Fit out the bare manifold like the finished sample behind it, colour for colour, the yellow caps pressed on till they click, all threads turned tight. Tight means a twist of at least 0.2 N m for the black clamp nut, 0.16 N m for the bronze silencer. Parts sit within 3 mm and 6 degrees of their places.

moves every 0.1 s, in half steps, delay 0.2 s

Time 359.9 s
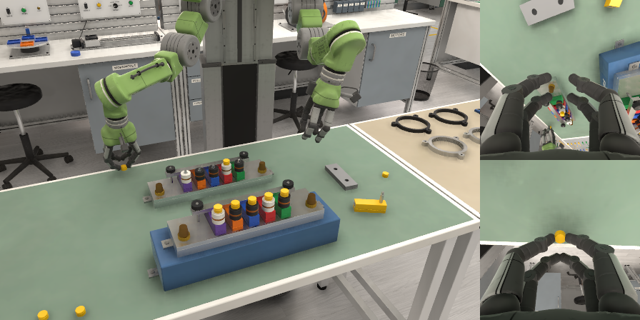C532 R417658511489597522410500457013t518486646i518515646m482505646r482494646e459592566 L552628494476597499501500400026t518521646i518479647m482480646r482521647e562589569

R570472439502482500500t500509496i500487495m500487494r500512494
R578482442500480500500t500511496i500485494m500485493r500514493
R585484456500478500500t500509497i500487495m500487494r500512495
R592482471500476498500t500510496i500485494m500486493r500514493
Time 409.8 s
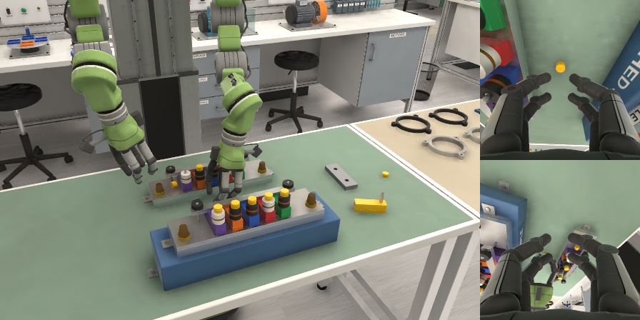C532 R447628448518597517433500574026t518479647i518521646m482521647r482479647e411584509 L491658466478597489543500410028t518522646i518478647m482478646r482522647e497602549

L500518502
L500508502
L500504502
hold
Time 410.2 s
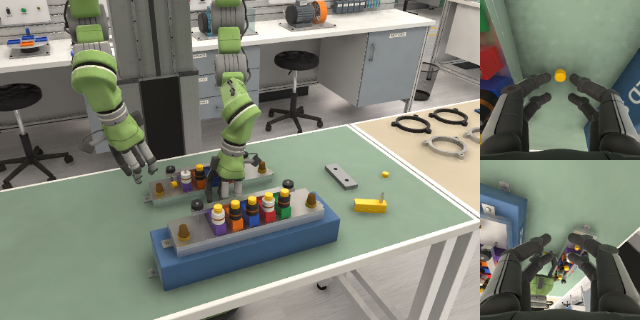C532 R447628448518597517433500574026t518479647i518521646m482521647r482479647e411584509 L491665466478597490543500410028t518522646i518478647m482478646r482522647e497603549

hold
Lt500495500i500505500m500504500r500495500
hold
Lr500495500
Lt500495500i500505500m500504500r500495500
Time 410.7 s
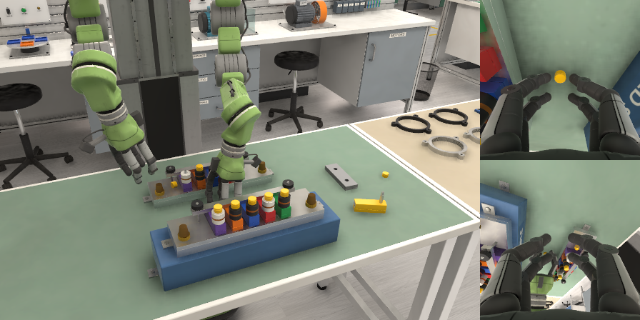C532 R447628448518597517433500574026t518479647i518521646m482521647r482479647e411584509 L491665466478597489543500410027t518521646i518478647m482478646r482522647e497603549

Li500505500m500504500r500495500
Lt500496500m500504500r500495500
Lt500501500i500499500m500504500r500495500
Lm500504501r500495500
